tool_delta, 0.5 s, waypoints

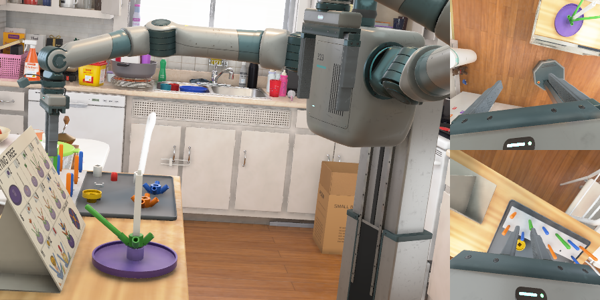R -456 473 1921, 1 100 -1, -42 1 91, 31. L 202 176 1314, 0 100 0, -42 0 91, 128. Camera 1519, 2 22 98, 100 -9 0

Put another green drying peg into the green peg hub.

R501521511499500500500 L500500500500500500500
